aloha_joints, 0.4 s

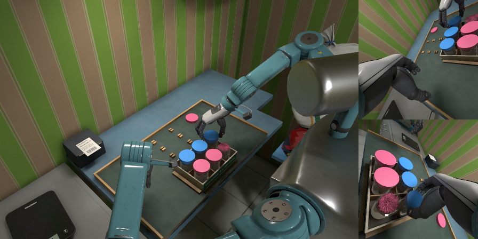R joints 118 38 -116 119 69 -42 48, 476 -72 107, -1 0 -100, 71 71 -1, 52, tips 15 13 124, 21 80 125, 4 80 125. L joints 76 67 -55 121 79 -70 16, 483 246 165, 0 0 -100, -82 57 0, 65, tips 15 -7 124, 21 -87 125, 4 -87 125. Torso joints 258. Base. Camera 35 558 824, 53 -55 -64, -73 -68 -2
[1.332, 1.167, -0.968, 2.103, 1.377, -1.223, 0.283, 0.68, 0.015, -0.007, 0.124, 0.021, -0.087, 0.125, 0.004, -0.087, 0.125, 2.055, 0.661, -2.024, 2.071, 1.196, -0.727, 0.831, 0.54, 0.015, 0.013, 0.124, 0.021, 0.080, 0.125, 0.004, 0.080, 0.125, 0.258, 0.000, 0.000, 0.000]

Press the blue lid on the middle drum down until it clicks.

[1.332, 1.166, -0.968, 2.103, 1.377, -1.223, 0.282, 0.69, 0.015, -0.007, 0.124, 0.021, -0.087, 0.125, 0.005, -0.088, 0.126, 2.045, 0.655, -2.024, 2.061, 1.189, -0.720, 0.828, 0.39, 0.015, 0.024, 0.123, 0.020, 0.074, 0.125, 0.004, 0.076, 0.125, 0.258, 0.000, 0.000, 0.000]
